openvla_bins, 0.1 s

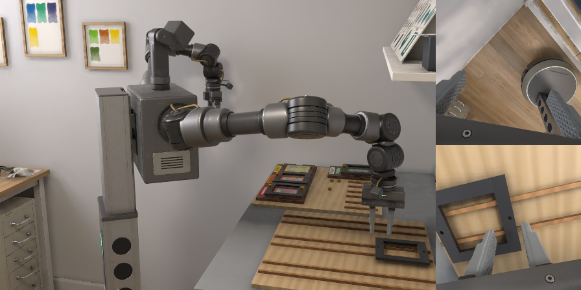R 453 235 1429, 1 97 23, -96 -5 27, 35. L -18 -130 2325, 1 97 23, 28 22 -93, 110. Base. Camera 650, -1 -97 -23

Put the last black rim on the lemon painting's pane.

128 128 128 128 128 128 80 128 128 128 128 128 128 255 128 128 128
